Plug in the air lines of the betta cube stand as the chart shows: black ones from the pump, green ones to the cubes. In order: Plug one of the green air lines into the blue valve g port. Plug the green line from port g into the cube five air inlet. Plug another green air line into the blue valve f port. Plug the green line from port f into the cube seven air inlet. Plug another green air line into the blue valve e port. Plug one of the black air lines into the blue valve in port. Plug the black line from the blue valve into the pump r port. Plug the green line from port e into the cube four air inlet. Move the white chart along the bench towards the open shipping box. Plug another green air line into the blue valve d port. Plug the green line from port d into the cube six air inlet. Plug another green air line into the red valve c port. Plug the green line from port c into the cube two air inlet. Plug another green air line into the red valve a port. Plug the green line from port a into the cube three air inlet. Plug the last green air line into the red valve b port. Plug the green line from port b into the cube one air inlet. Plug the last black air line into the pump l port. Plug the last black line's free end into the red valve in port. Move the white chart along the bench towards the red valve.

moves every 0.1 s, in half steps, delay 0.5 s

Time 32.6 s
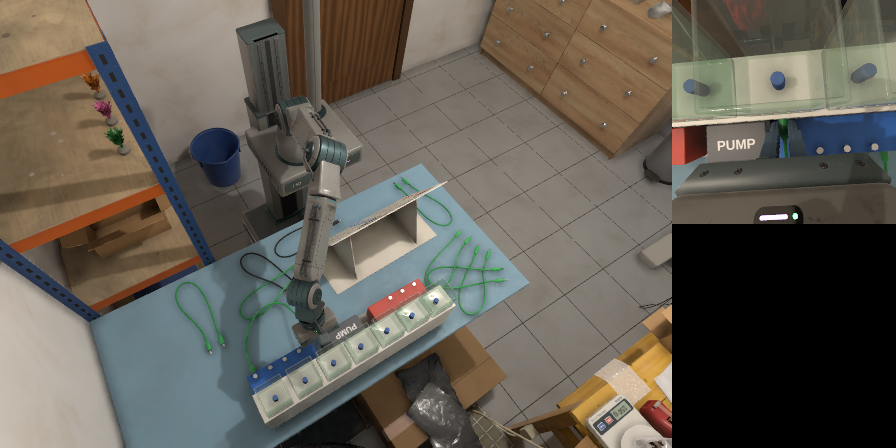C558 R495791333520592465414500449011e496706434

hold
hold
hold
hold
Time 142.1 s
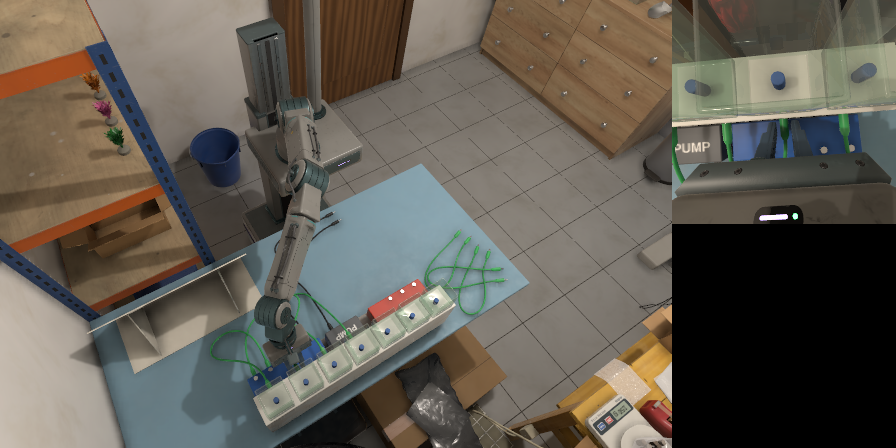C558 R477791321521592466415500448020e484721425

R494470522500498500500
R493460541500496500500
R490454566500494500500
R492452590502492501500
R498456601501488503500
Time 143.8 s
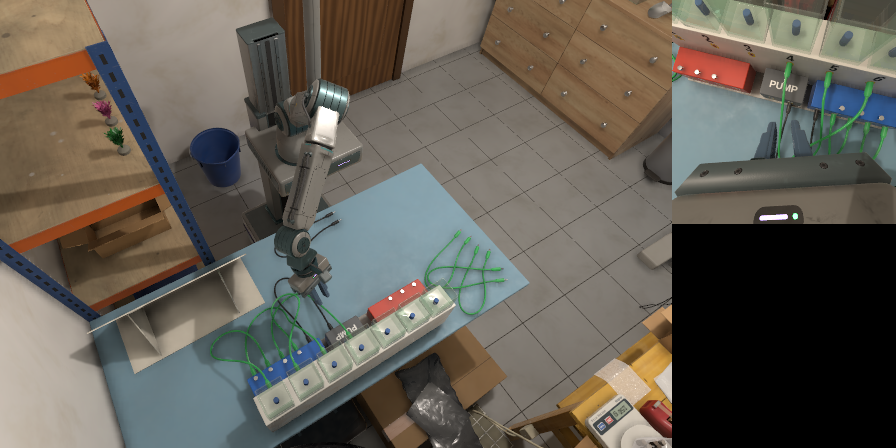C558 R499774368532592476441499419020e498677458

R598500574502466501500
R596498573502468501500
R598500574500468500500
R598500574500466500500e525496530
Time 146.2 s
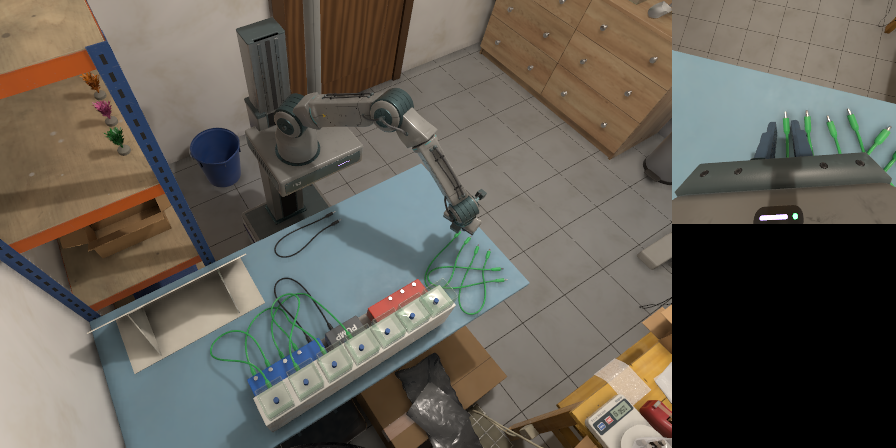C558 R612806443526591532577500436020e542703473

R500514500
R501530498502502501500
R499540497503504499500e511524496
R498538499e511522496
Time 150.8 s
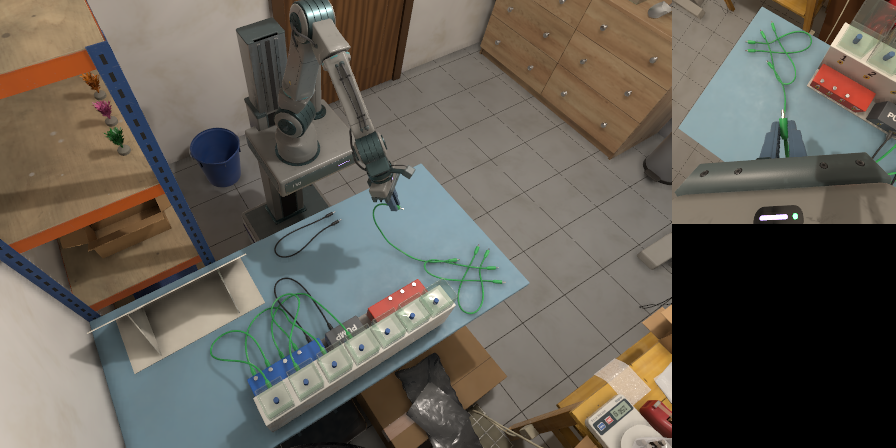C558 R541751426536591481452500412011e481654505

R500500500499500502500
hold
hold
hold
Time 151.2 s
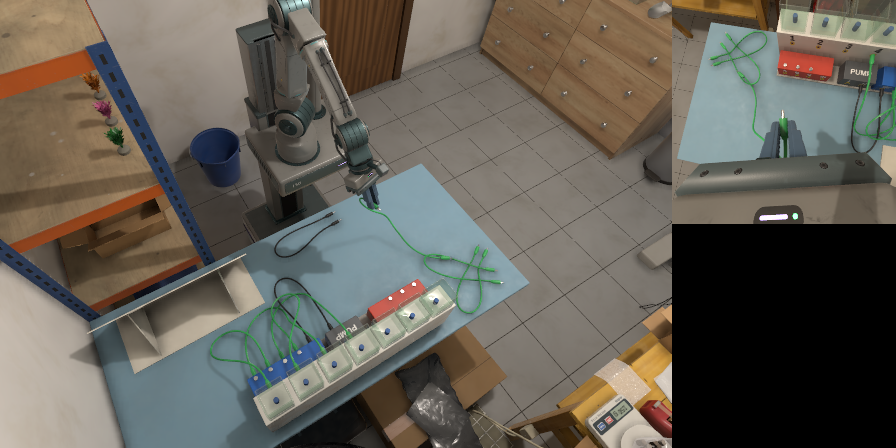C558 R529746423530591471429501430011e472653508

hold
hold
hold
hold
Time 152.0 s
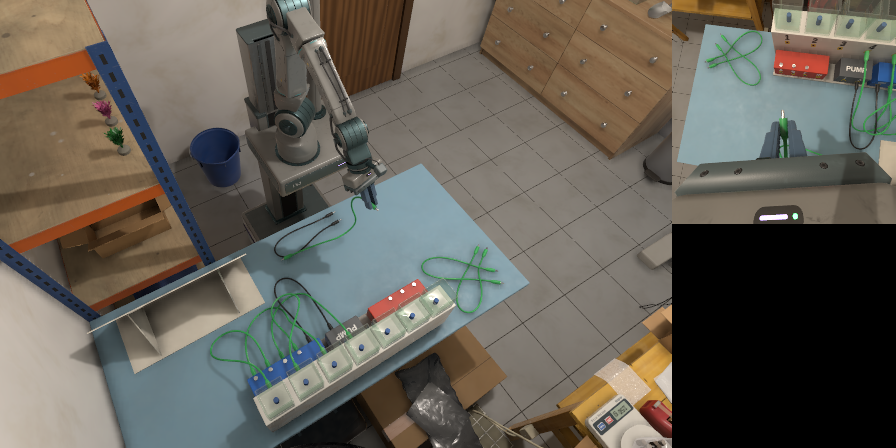C558 R528746423529591471429500430011e472653508

hold
hold
hold
hold
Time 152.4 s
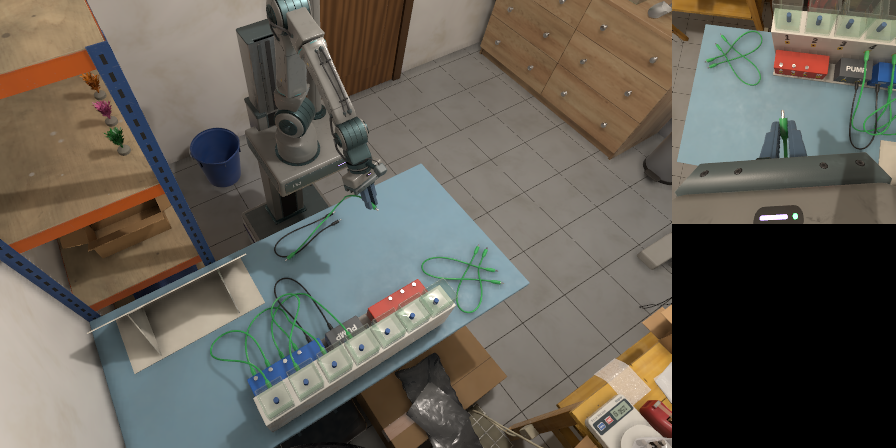C558 R528746423529591471429500430011e472653508

hold
hold
hold
hold
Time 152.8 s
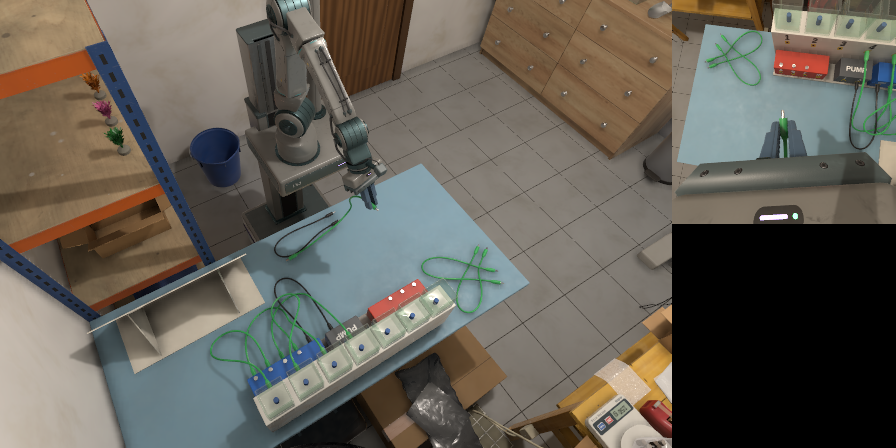C558 R528746423529591471429500430011e472653508

hold
hold
hold
hold
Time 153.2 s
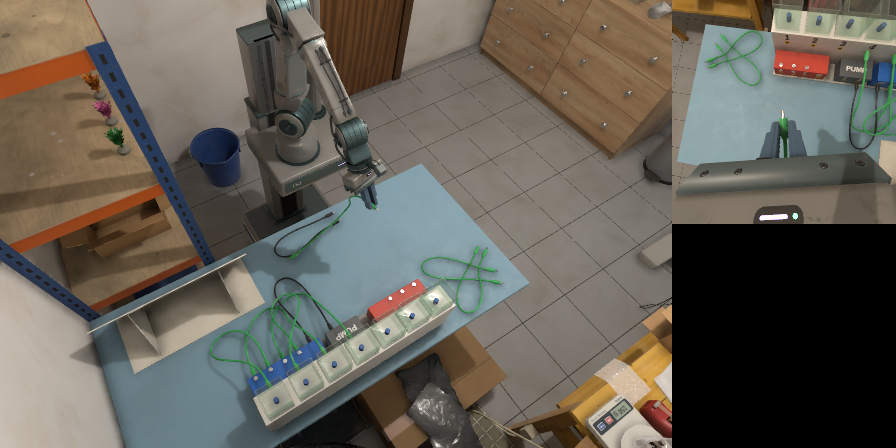C558 R528746423529591471429500430011e472653508

hold
hold
hold
hold
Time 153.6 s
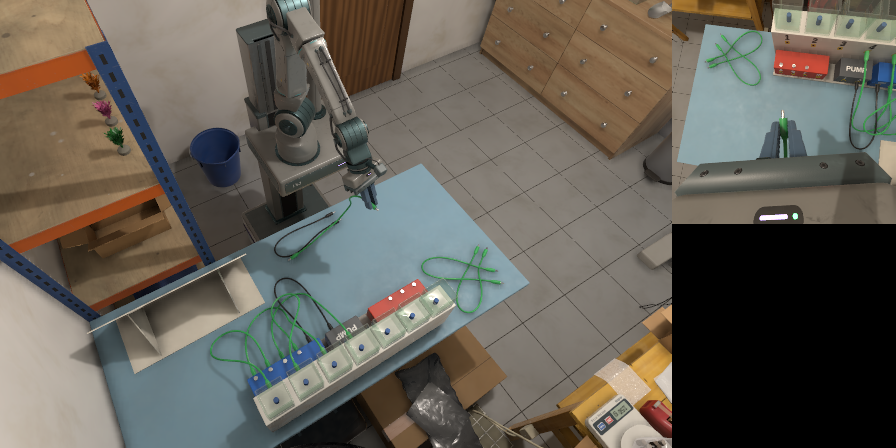C558 R528746423529591471429500430011e472653508

hold
hold
hold
hold
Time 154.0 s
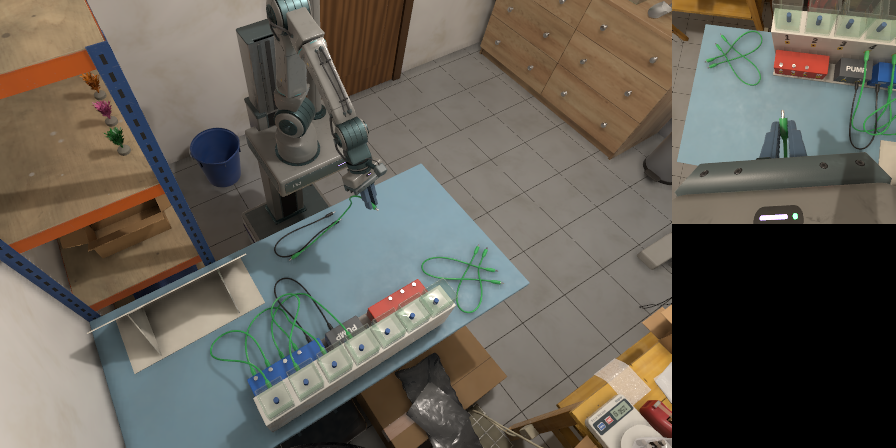C558 R528746423529591471429500430011e472653508

hold
hold
hold
hold
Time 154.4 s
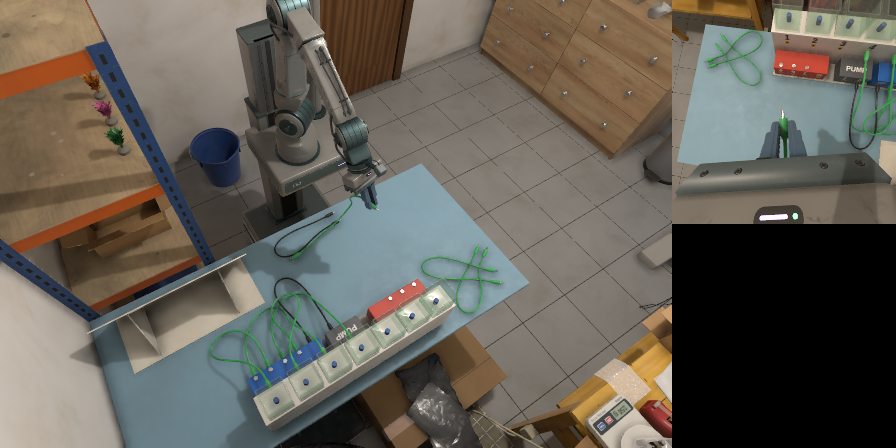C558 R528746423529591471429500430011e472653508

hold
hold
hold
hold
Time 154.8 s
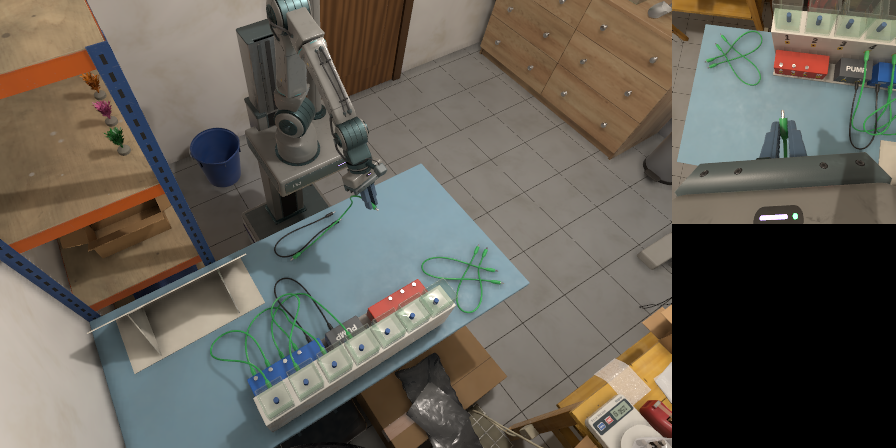C558 R528746423529591471429500430011e472653508

hold
hold
hold
hold
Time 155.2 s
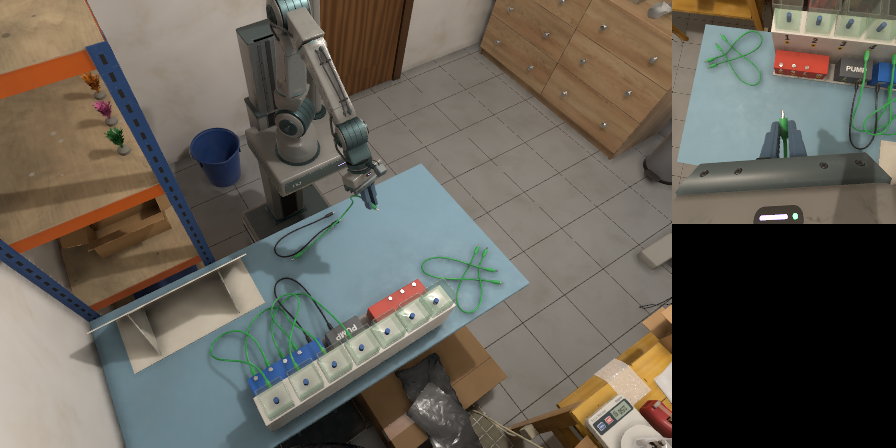C558 R528746423529591471429500430011e472653508

hold
hold
hold
hold
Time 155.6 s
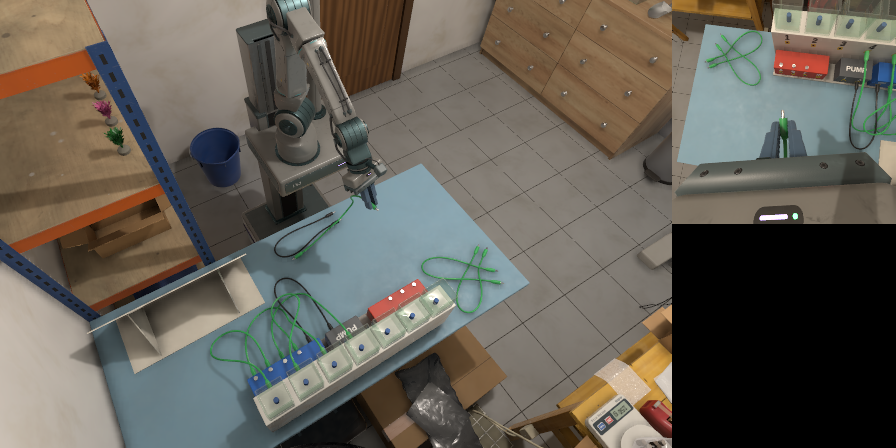C558 R528746423529591471429500430011e472653508

hold
hold
hold
hold
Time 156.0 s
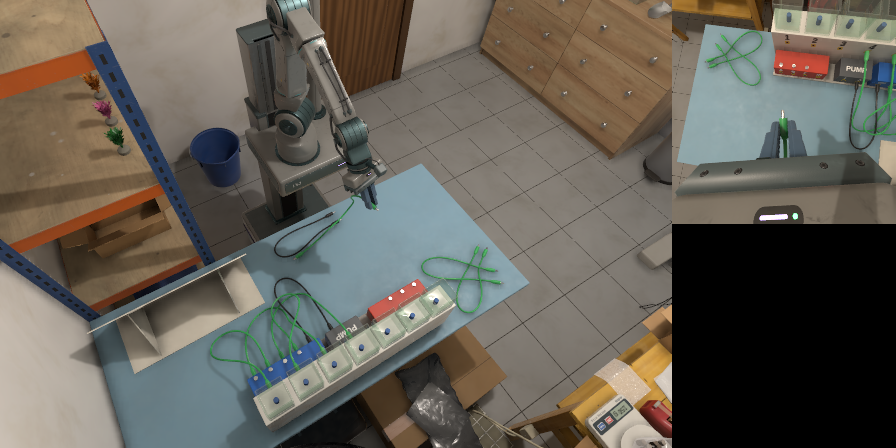C558 R528746423529591471429500430011e472653508

hold
hold
hold
hold
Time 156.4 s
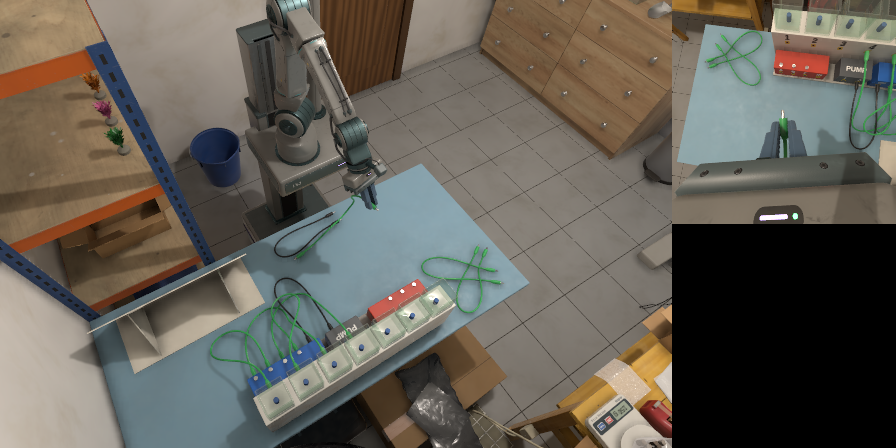C558 R528746423529591471429500430011e472653508

hold
hold
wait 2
R503514488500502500500
R510530474500504500500
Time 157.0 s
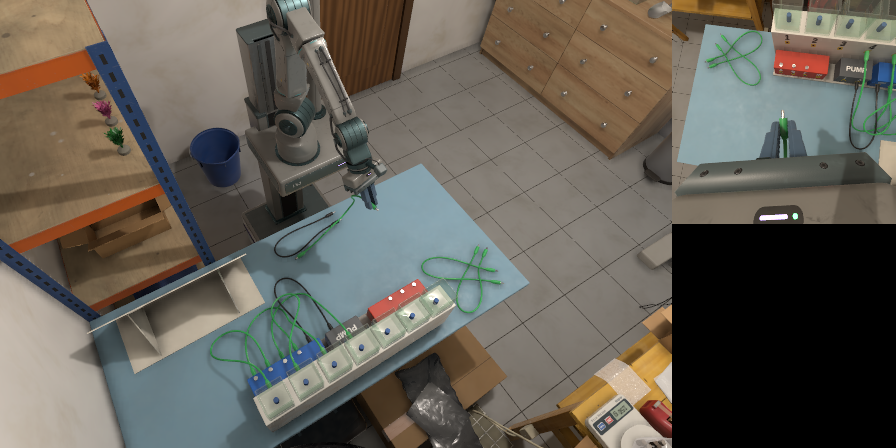C558 R528746423529591471429500430011e472653508

R522556455500506500500
R529576441500510500500
R532588429500512500500
R532592424498512499500
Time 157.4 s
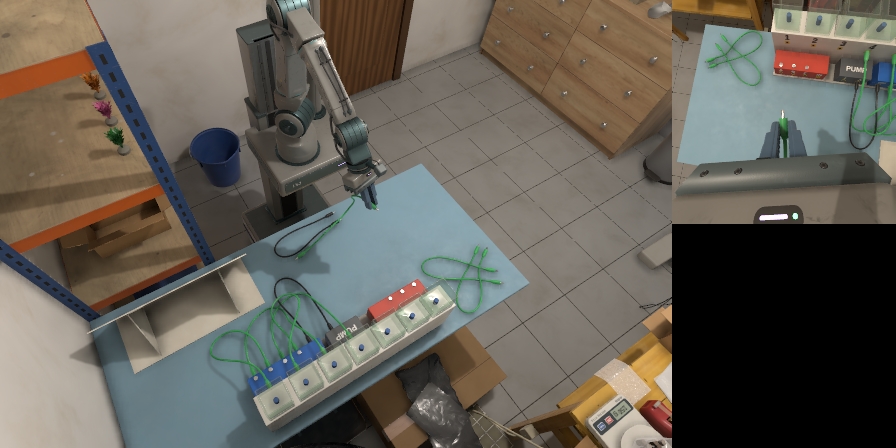C558 R529746423529591470428500430011e473653508

R528596427498512499500
R524598432500512500500e573558418
R513600437500510500500e558560417
R502600445500510500500
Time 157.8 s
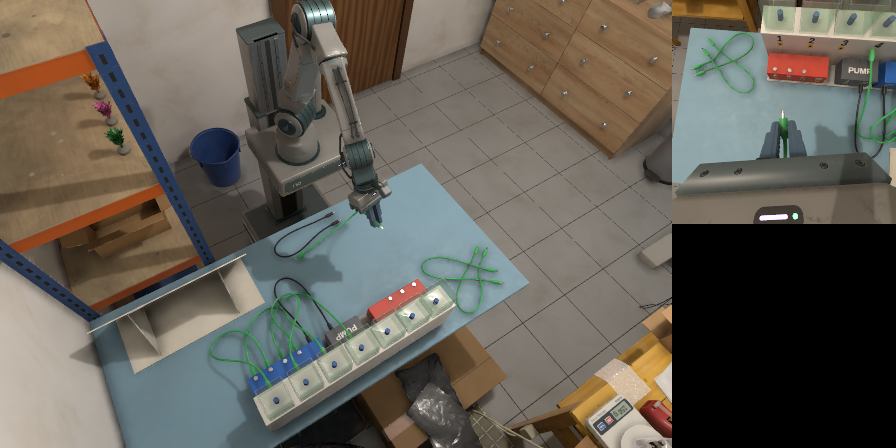C558 R534761411526591469424500435011e494657497

R493600454500510500500
R490596460500510500500
R495586469500508500500
R499570479
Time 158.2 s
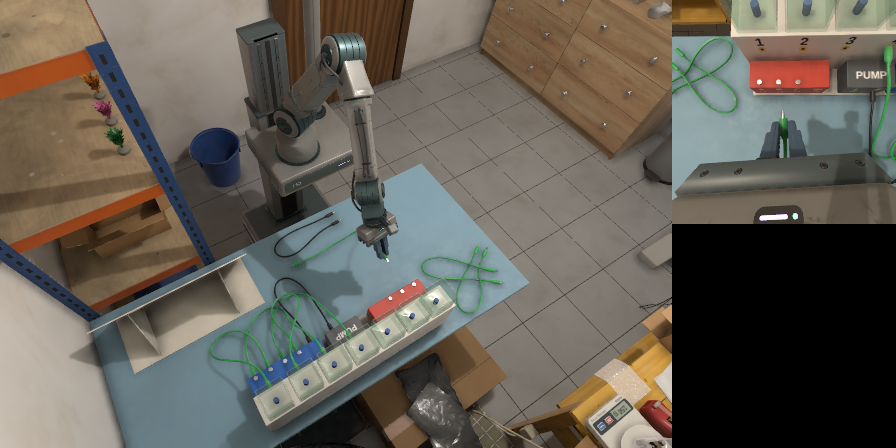C558 R539782396523592467419500442011e509669479

R503548488
R503530495501500498500
R503514499
hold
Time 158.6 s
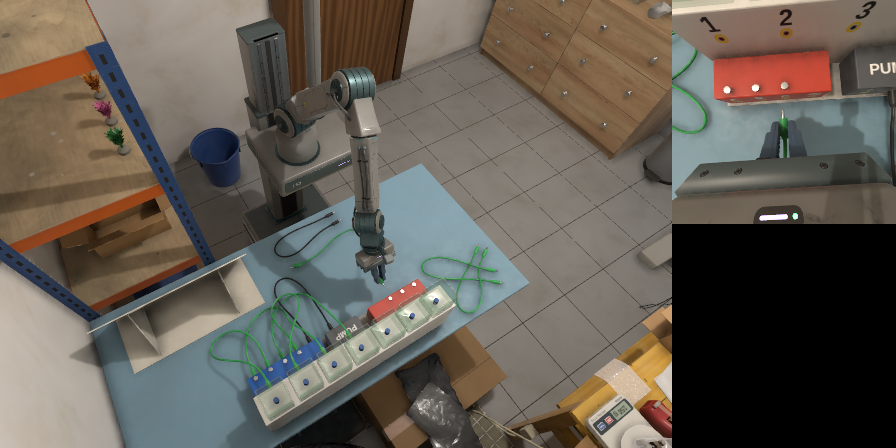C558 R537802388520592466415500448011e513681463

hold
hold
R503500495
R507500490
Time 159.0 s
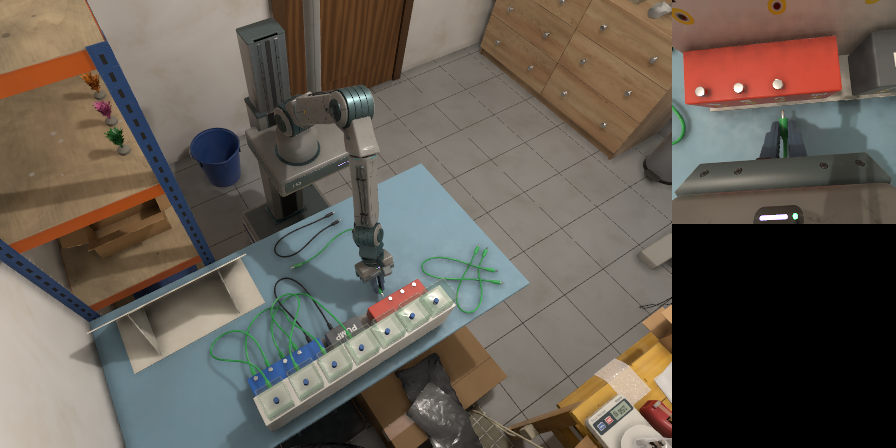C558 R538809386521592466415500448011e512686457

R511500487
R511500486
R509498482
R509500482
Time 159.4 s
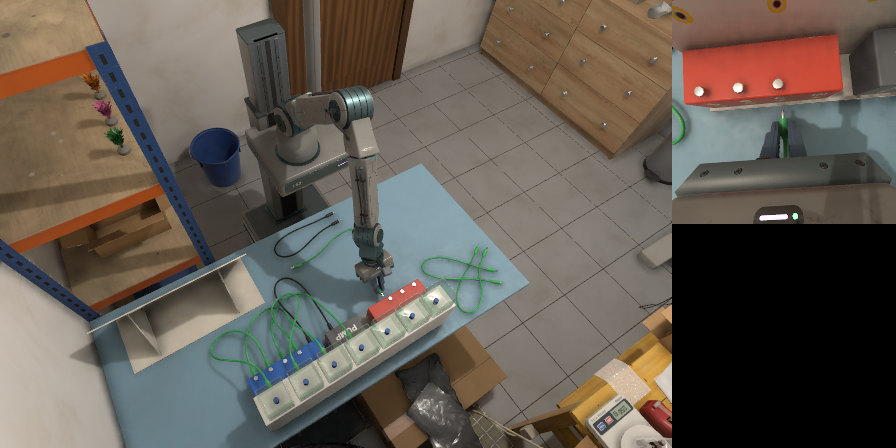C558 R538809386521592466415500448011e512686457

R510500483
R511500481
R510498483
R510500483
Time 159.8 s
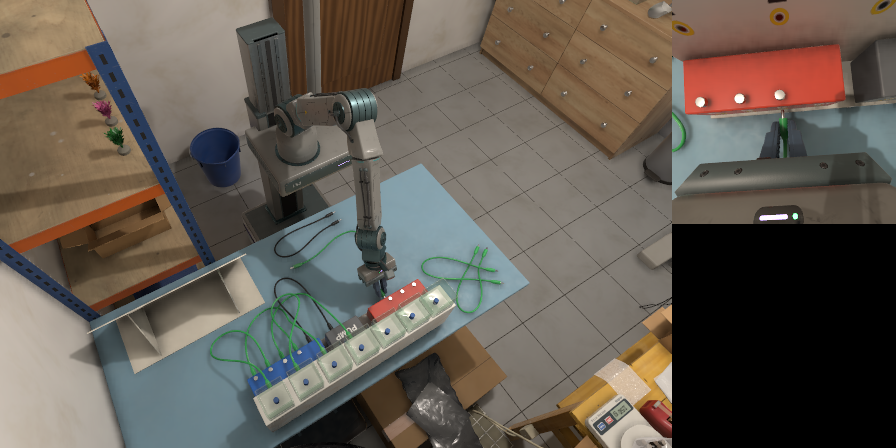C558 R540809383521592467415500448011e515688457

hold
R503500493
R502500496
R500500500
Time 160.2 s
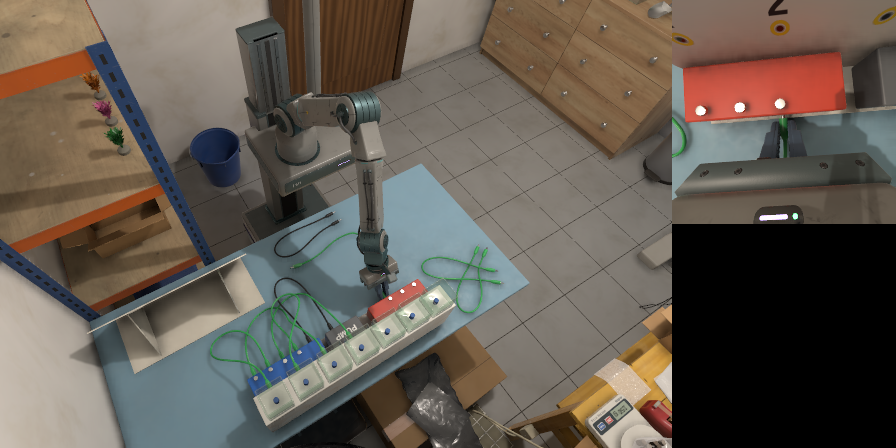C558 R541809381520592468415501448011e517690457

R497500501
hold
hold
R498498499499500502510
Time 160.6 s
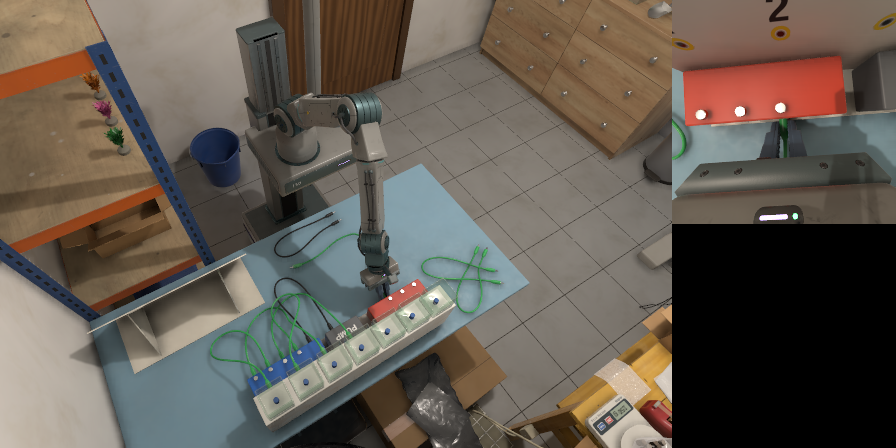C558 R542809380520592467415500448011e517690457

R500498500499500502509
R501500503500500500500
hold
R500500500
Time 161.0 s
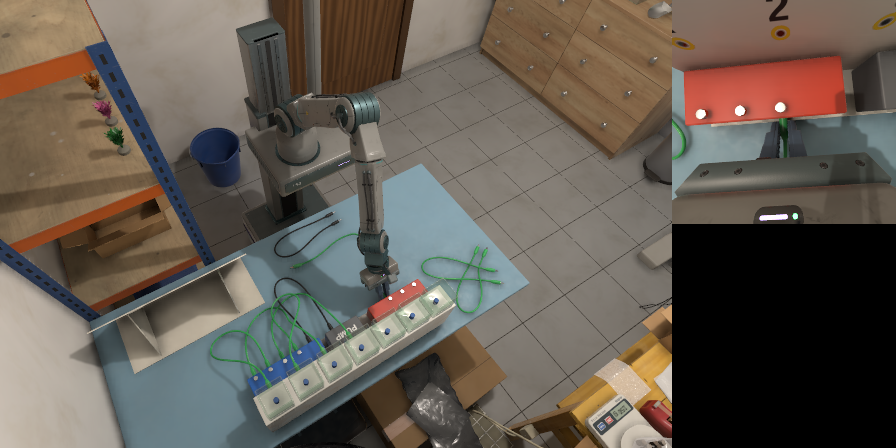C558 R542809380521592466415500448011e516689457

hold
hold
hold
R498492504
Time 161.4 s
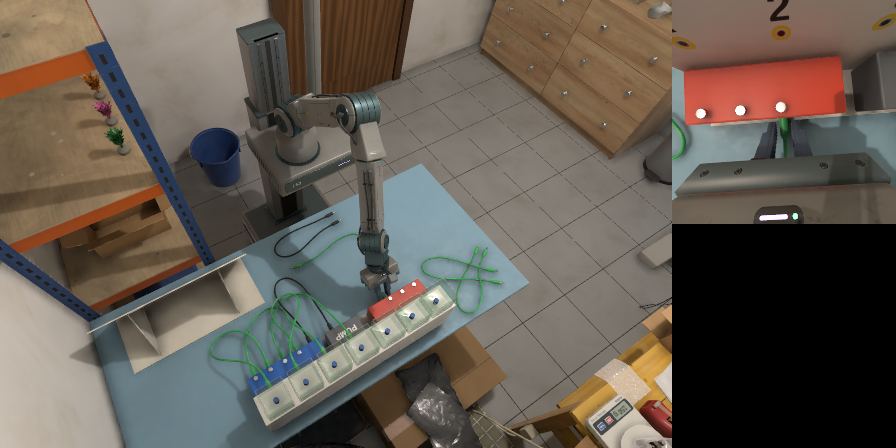C558 R541809381521592466415500448020e516689457

R495482506e504488515
R483460512500506500500
R469442518500516500500
R449422522500528500500
R432416525500538500500
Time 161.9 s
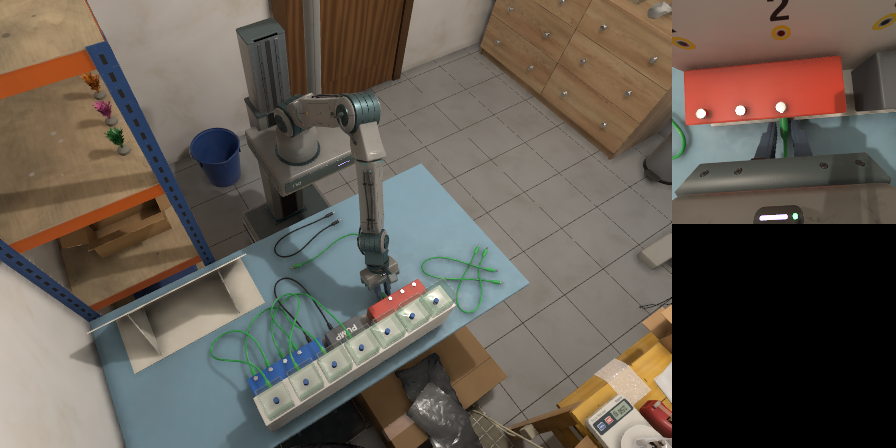C558 R542809381521592466415500448020e516689457

R417430529500550500500
R409454532500560500500
R402486533499568502500
R399512535499574502500e555522538
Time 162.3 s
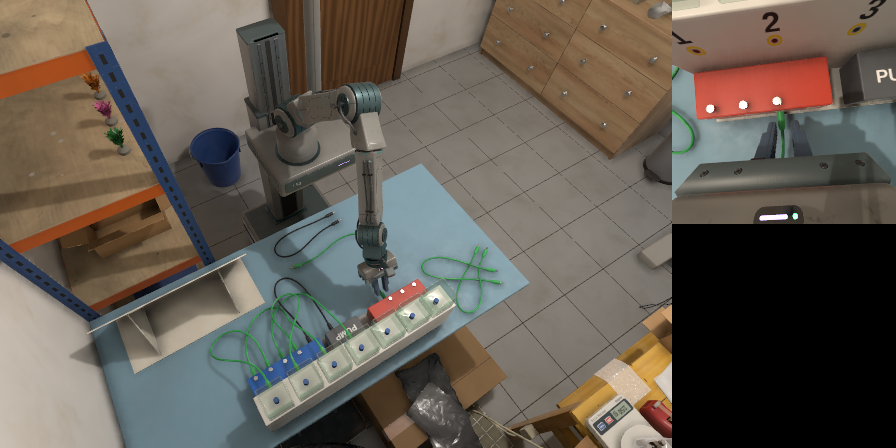C558 R537800384518592465411500455020e517681467

R395528538501576503500e564538524
R395530538500578500500e565548513
R394530540500578500500
R396530541499576502500
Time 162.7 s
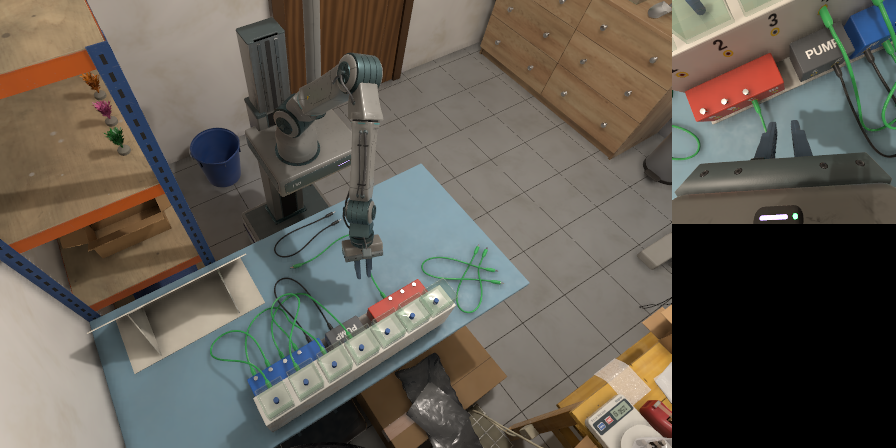C558 R519787390504592460400501491020e520675480

R398532542501576503500
R402532542501572503500
R419540534499560502500
R443546526500544500500
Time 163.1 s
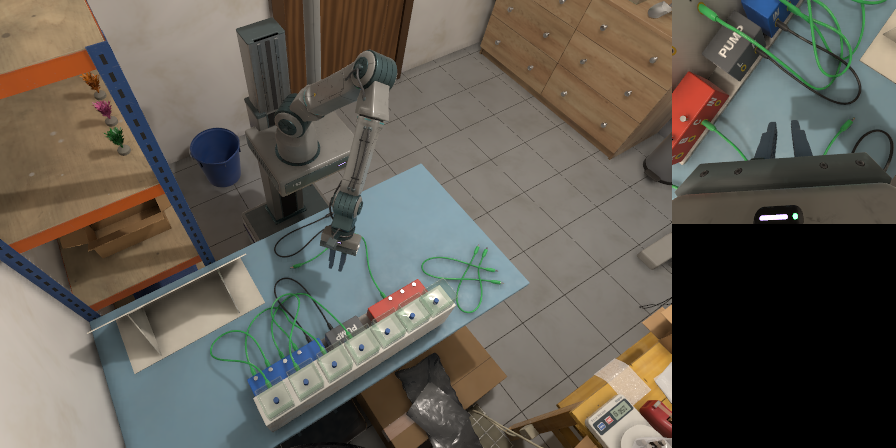C558 R498792398483592464411501545020e532683483

R468544516500524500500
R488534506500510500500
R497518501
R500506500
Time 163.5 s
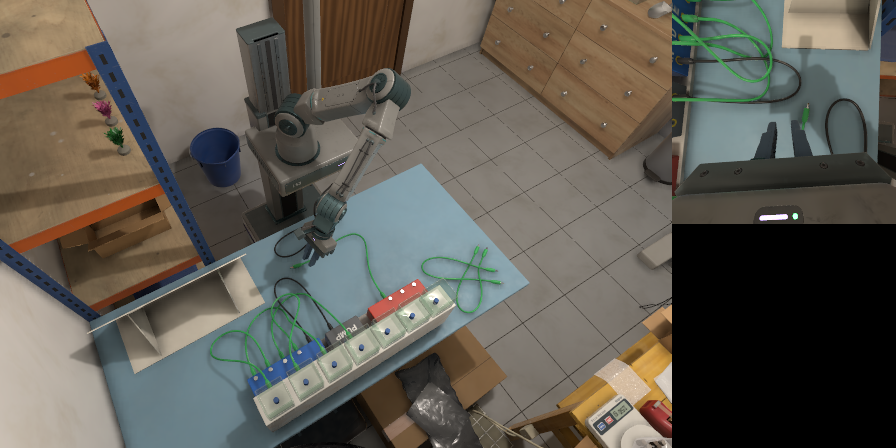C558 R479798406467592476441500581020e539693480

hold
hold
R499514502501502503500e511520496
R499530502500504504500e515532492
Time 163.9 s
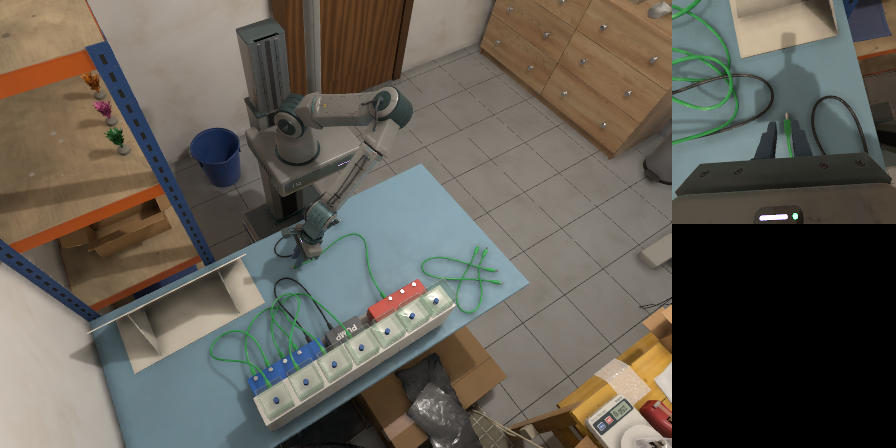C558 R471807410463591484461500592020e540701472

R499540502498504504500e512534488
R499540502e507528486
R499532502499502502500e502518487
R500520500e498510490
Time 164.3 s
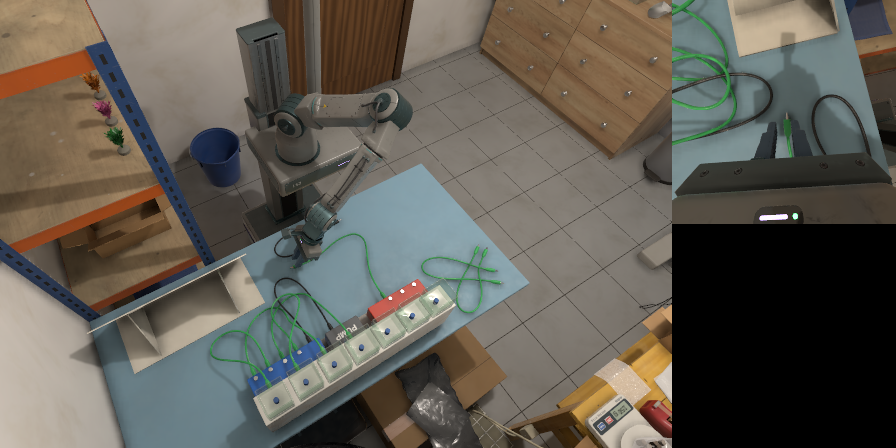C558 R471808410462591484461500592020e541703472

R500508500e498504495
Re499500497
hold
hold
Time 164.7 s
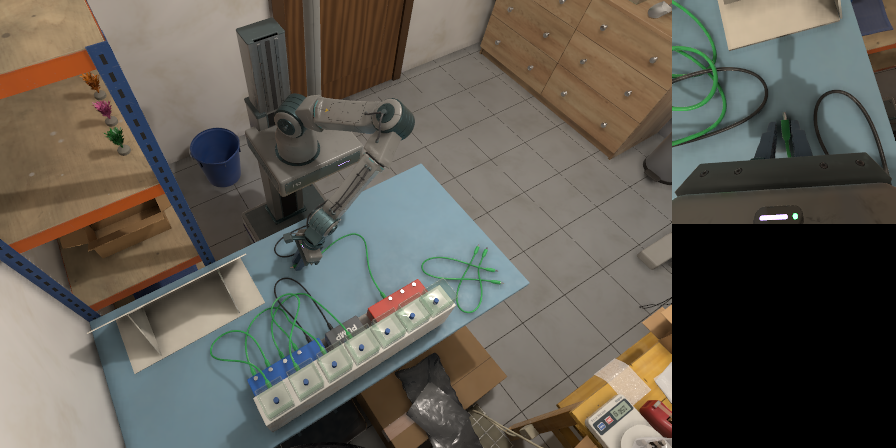C558 R471816410460590484463500593020e543709469

R500502500501500498480
hold
hold
hold
hold
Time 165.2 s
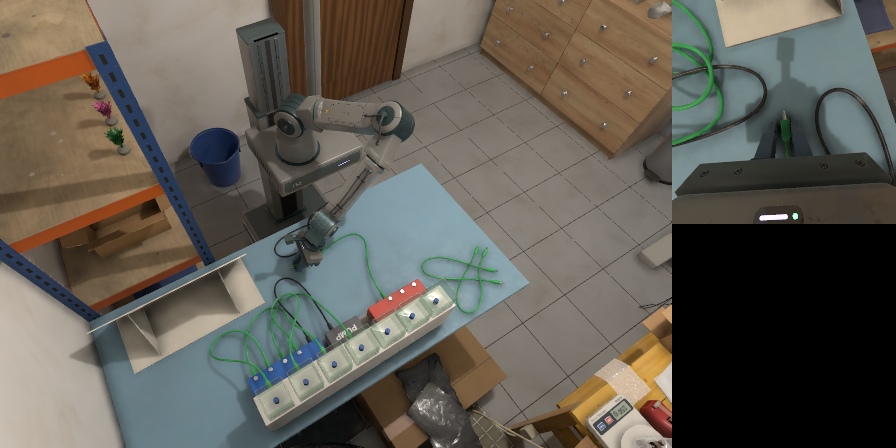C558 R471816410459590484463500593020e543709469

R500490500
R501476498500498500500
R510452494500490500500
R524432487499482502500
R541416480499470502500e503452559
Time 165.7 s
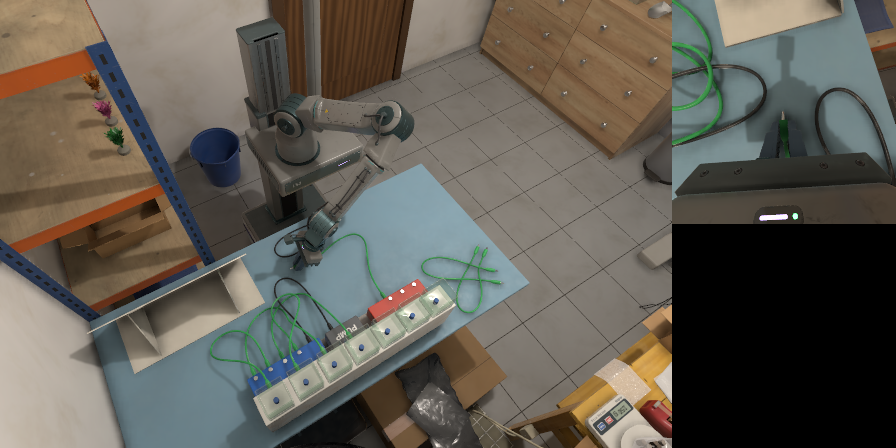C558 R471816410460590485463500593011e542709469

R555412473500460500500e495444562
R564414469500454500500
R570422465500448500500
R577444464500442500500
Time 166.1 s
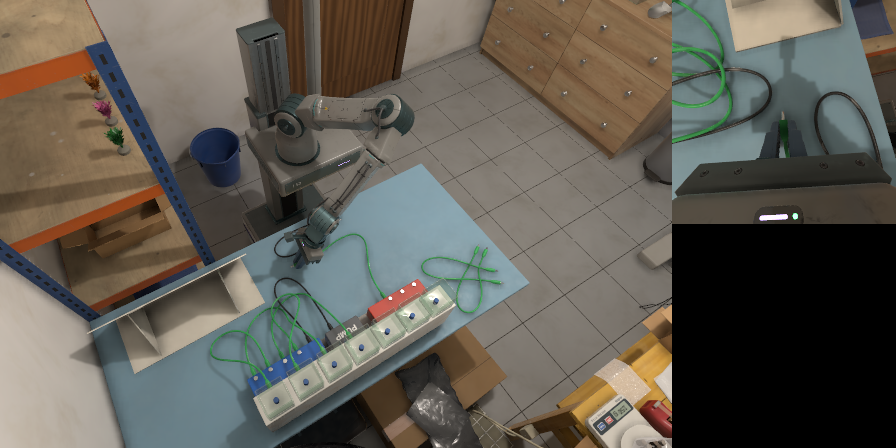C558 R473807409461590482457500590011e542703474

R580466463500438500500
R584484460500436500500
R586494459500434500500
R586500459500432500500
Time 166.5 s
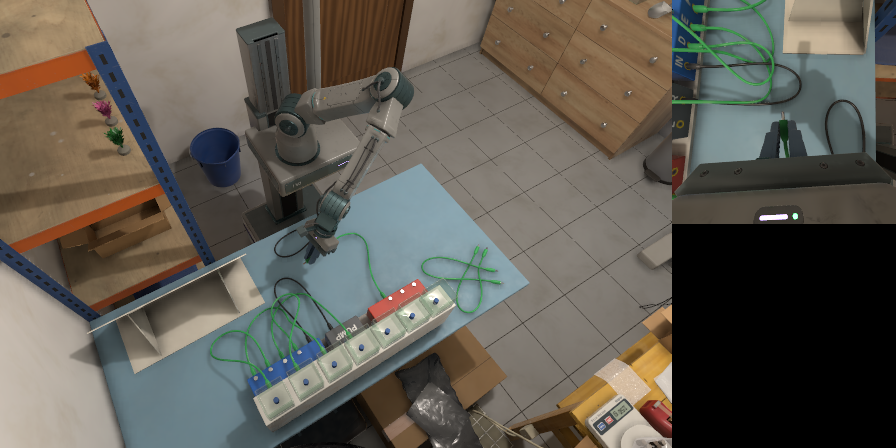C558 R486790403469590470430500571011e539690486

R587500462499432497500
R589500463499432497500e441478456
R591502464501434498500e454492453
R593508465503436499500e468506447
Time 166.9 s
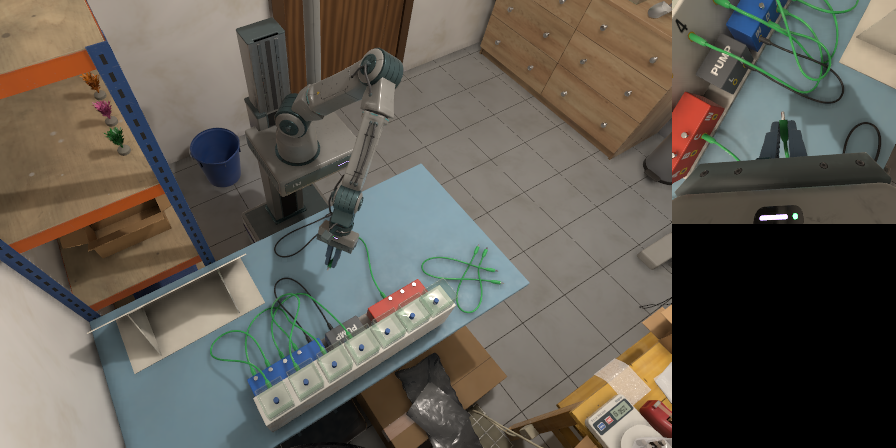C558 R504785394485590460405499532011e529680487

R593512463503442499500e480516446
R584516459501454498500e497530447
R572520457500466500500e510540452
R555520455502482501500
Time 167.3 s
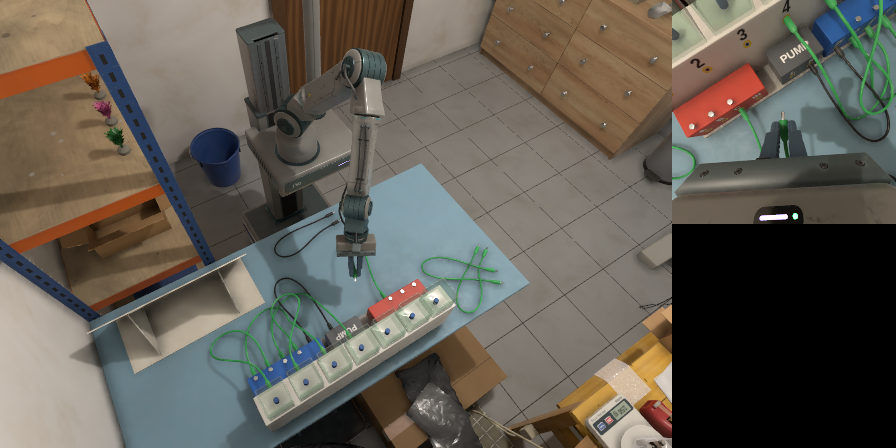C558 R522785386507590458401499483011e518675478

R538516458501492498500
R523512467501498498500
R511508477
R507504490
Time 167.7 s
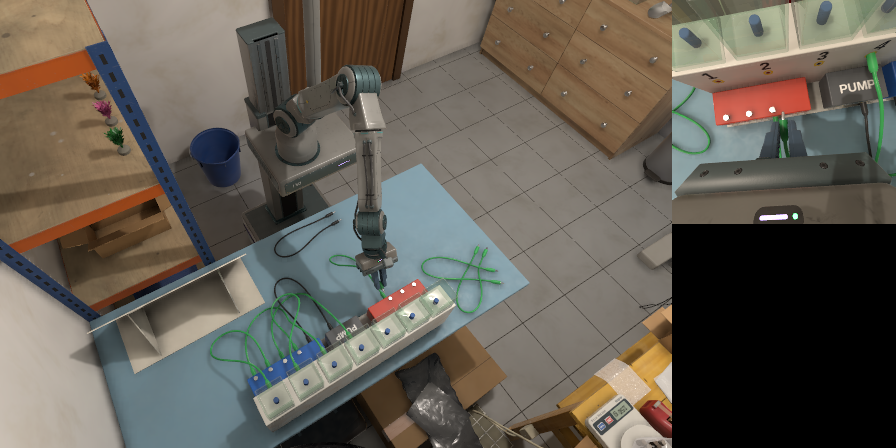C558 R540788378520591463413499450011e517681468

hold
R500498500
hold
hold
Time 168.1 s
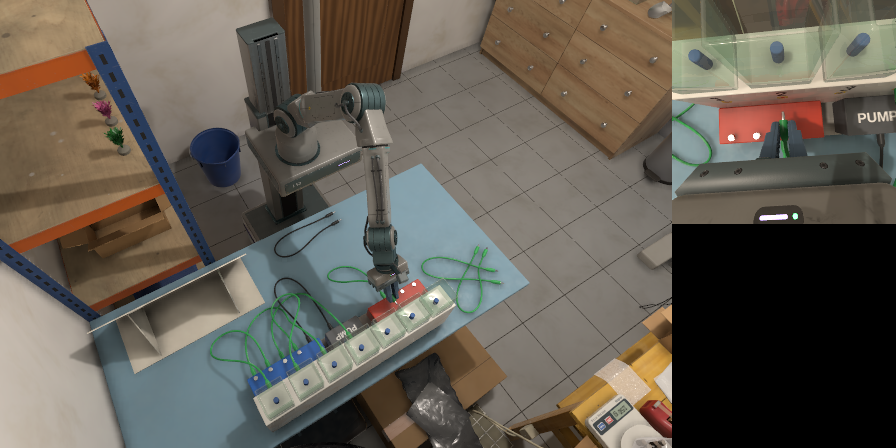C558 R546791370522591465415500447011e520688462

hold
R503500495
R505500489
R506500483
R506500483
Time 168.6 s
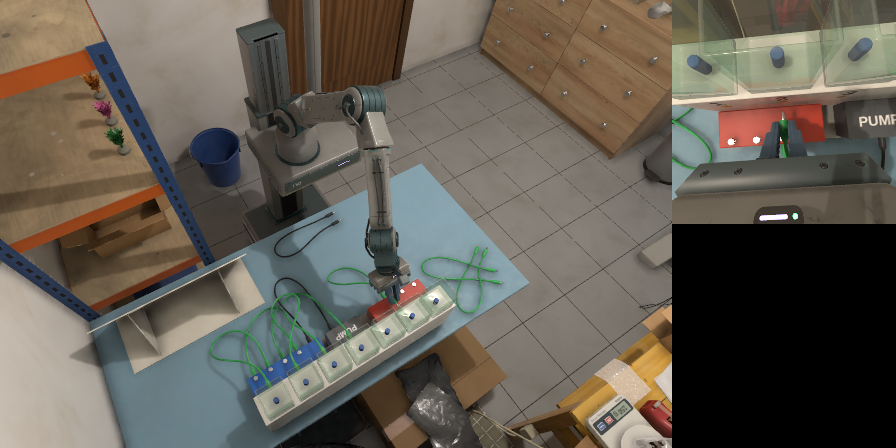C558 R546791370522591465415500448011e520688462

R508500484
R510500485
R510500483
R511500481
R510500483
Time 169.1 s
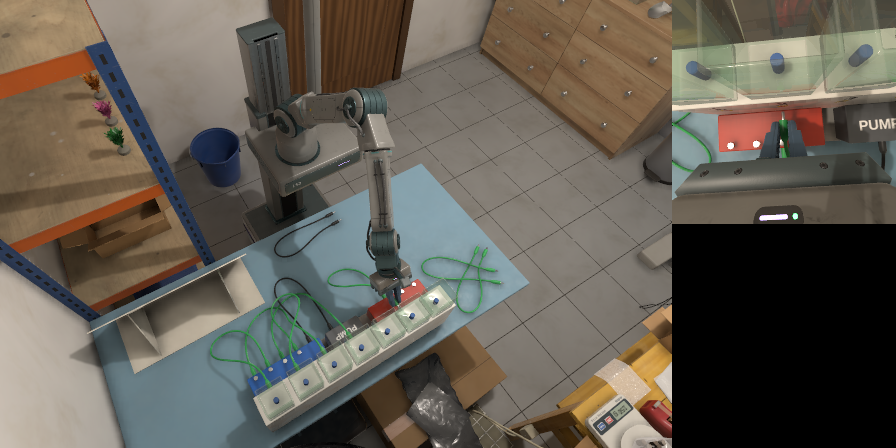C558 R547791367522591465415500448011e521690460

R510500483
R507500486
R503500493
R501500498
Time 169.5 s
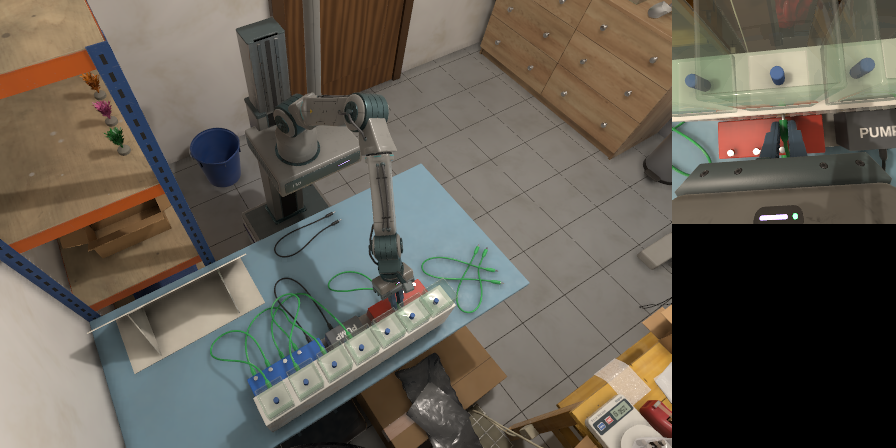C558 R549791365522591466415500447011e522693459

R497500501
hold
hold
R497498501500502500510
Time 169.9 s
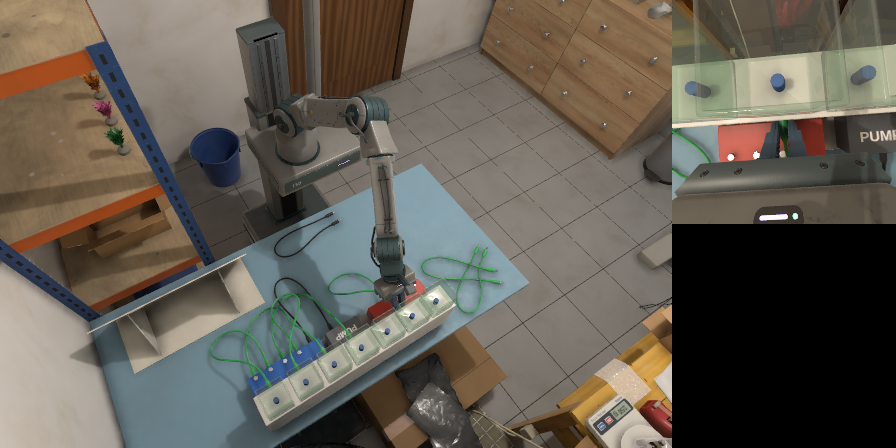C558 R549791364521591466415500447011e523693458

R497498501500502500509
hold
R502500501
R504502502
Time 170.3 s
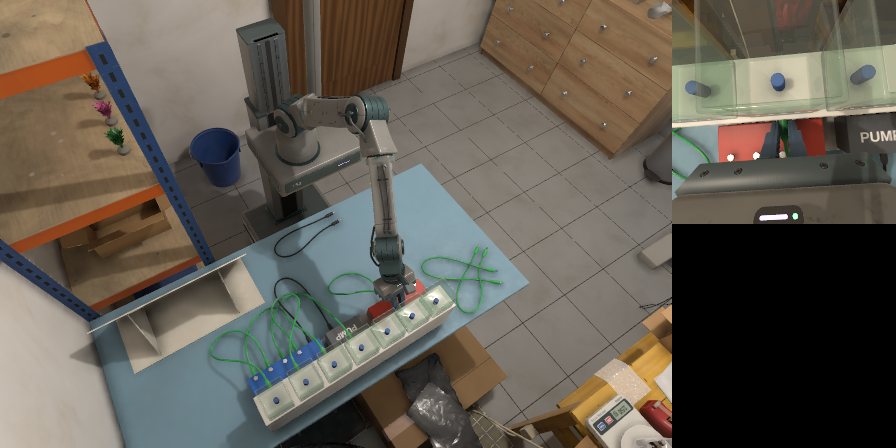C558 R549791364522591465415500447011e522693459

hold
hold
hold
R498492504
